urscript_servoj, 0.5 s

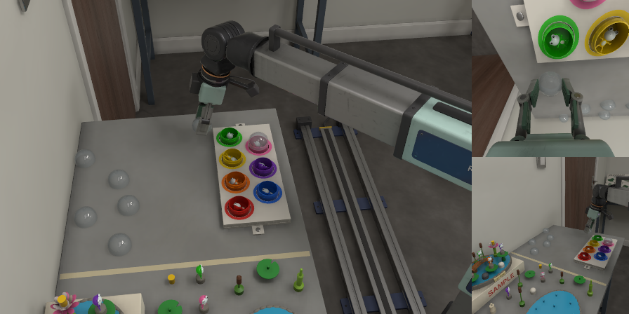R joints 88 87 137 138 10 -77 -46, 119 -772 59, 18 -17 -97, 68 73 0, 42. Torso joints 624. Base. Camera 720 -100 861, -51 -48 -72, -68 73 0
servoj([1.5310, 1.5226, 0.137, 0.138, 0.1757, -1.3442, -0.8059])
rq_move(143)
set_torso([0.624])
set_base([0.000, 0.000, 0.0000])

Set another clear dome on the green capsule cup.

servoj([1.5797, 1.5139, 0.112, 0.113, 0.1875, -1.3532, -0.8896])
rq_move(159)
